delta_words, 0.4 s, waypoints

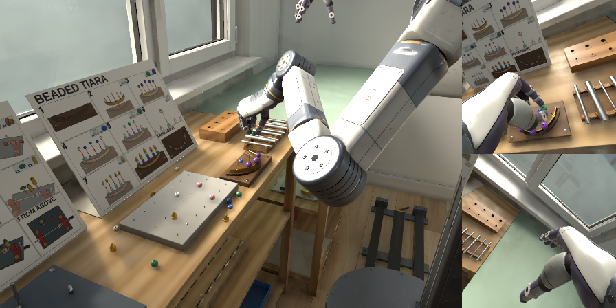R 280 119 1259, 0 100 0, -89 0 45, 96, tips 15 -12 123, 21 106 124, 4 106 125, -13 107 122, -28 104 102. L 59 373 911, 5 97 24, 98 0 -20, 1, tips 15 -34 124, 16 -58 125, 7 -44 68, -10 -41 61, -21 -40 55. Base. Camera 475, 0 44 90, 100 1 0

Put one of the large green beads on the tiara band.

R right 0 L right 2 down 20 away 6 tipaway 0 close 1t501497499i500503499m500500501r500500500l500500500 B500500500
